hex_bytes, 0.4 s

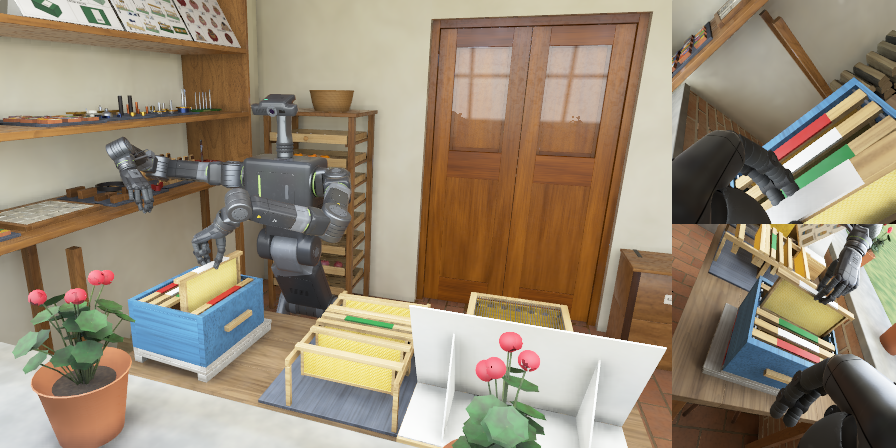R -664 413 1626, 0 100 0, 74 0 -67, 28, tips 15 25 124, 23 67 126, 7 68 125, -10 40 66, -21 39 59. L -356 497 1311, -5 100 2, 91 5 -40, 16, tips 15 -31 124, 24 -62 126, 6 -63 125, -10 -43 56, -22 -42 51. Base. Camera 785, 0 27 96, 100 -1 0

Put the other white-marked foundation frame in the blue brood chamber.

7FC7FC802800800800B6E80080080080080080080080080080080080080080080080D81EA6A800800800FC0800800800800800800800800800800800800800800800800800800
